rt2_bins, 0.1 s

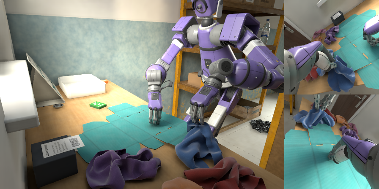R 561 146 756, 2 3 -100, 58 82 3, 0, tips 13 47 122, 21 48 124, 4 49 124, -13 51 122. L 514 328 834, 0 -1 -100, -99 -15 0, 0, tips 18 -36 124, 22 -52 126, 8 -50 126, -13 -48 122. Base. Camera 1047 738 1155, -53 -78 -33, -83 55 2

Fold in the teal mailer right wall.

0 128 128 128 128 128 128 255 128 128 128 128 128 128 128 128 128 128 128 128 127 127 129 128 128 128 255 128 128 128 128 128 128 128 128 128 128 128 128 128 128 128
